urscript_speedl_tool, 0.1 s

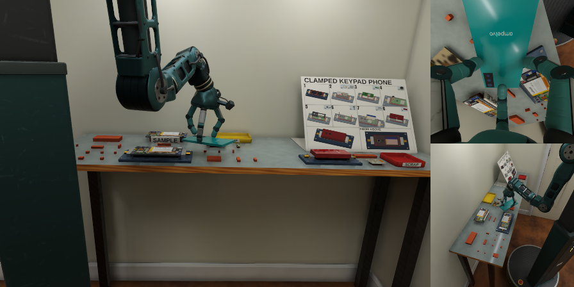R -40 221 884, -11 99 7, -89 -7 -44, 63, tips 0 -45 152, 40 23 152, -24 14 148. Base. Camera 296, 1 28 96, 100 -3 0

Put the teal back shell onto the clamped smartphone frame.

speedl(in_tool([-0.082, 0.228, 0.018, -0.15, 0.05, -0.85]), a=5)
rq_move(172)
set_thumb([0.000, 0.000, 0.000])
set_index([0.010, 0.010, 0.008])
set_middle([-0.011, 0.005, 0.012])
set_base([0.000, 0.000, 0.00])
